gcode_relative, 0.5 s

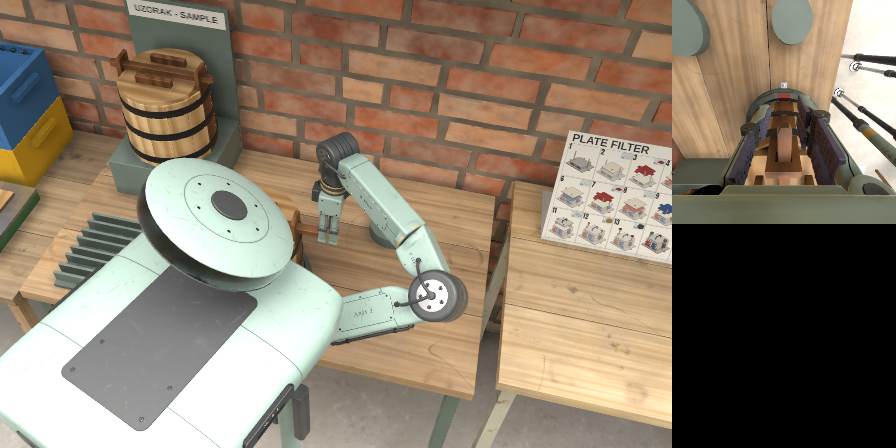R 518 46 267, -2 4 -100, -94 -34 1, 33. Base. Camera -328 -484 1423, 56 34 -75, 55 -84 3

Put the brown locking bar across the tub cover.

G91 G1 X2.4 Y-6.4 Z-0.8 A-1.2 B-0.5 C-0.1 S0.5
